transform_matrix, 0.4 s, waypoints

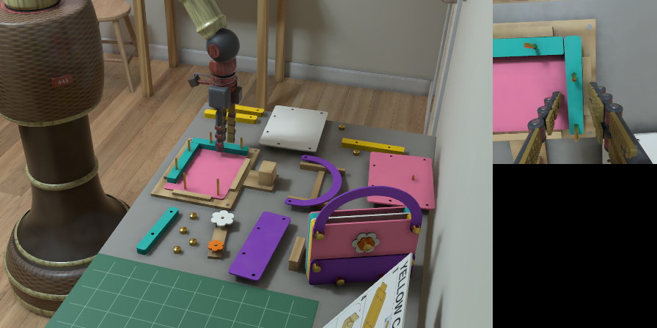R 641 286 46, -2 -1 -100, -65 76 1, 42. Base. Camera 1889 -445 973, -69 44 -57, 54 84 0
matrix: -0.758 -0.652 -0.021 0.641 -0.652 0.758 -0.005 0.286 0.019 0.010 -1.000 0.046; gripper: 0.042
base: 0.000 0.000 0.000

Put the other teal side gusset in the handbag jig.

matrix: -0.577 -0.817 -0.014 0.668 -0.817 0.577 -0.005 0.246 0.012 0.008 -1.000 0.110
